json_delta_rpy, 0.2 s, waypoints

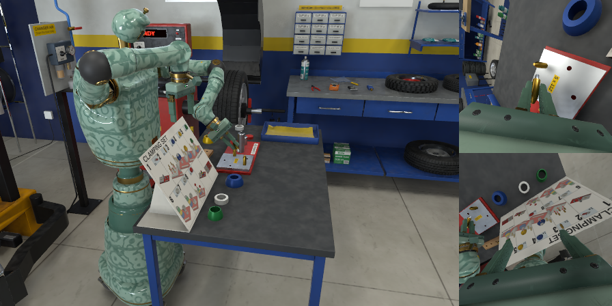R 380 -219 340, 0 0 -100, -26 -97 0, 95. L 505 79 105, 71 1 -70, -69 -14 -71, 15. Base. Camera 817 -1324 723, -21 88 -41, 97 23 -1

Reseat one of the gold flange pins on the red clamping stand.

{"right": {"position": {"x": -0.2, "y": -0.2, "z": -0.3}}, "left": {"position": {"x": -2.5, "y": -0.3, "z": 0.9}, "rotation": {"roll": 6.6, "pitch": 0.4, "yaw": -5.9}, "grip": 0.00}}
